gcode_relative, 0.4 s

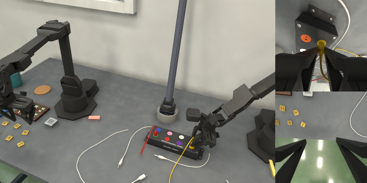R 394 -470 1048, -5 2 -100, 0 100 2, 66. L 199 134 916, 9 -48 -87, 98 19 0, 13. Camera 860 101 1619, -78 -23 -58, -28 96 0

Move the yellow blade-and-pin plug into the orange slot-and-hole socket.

T2 G91 G1 X0.7 Y-0.9 Z17.3 A-0.6 B-0.3 C0.1 S2.5
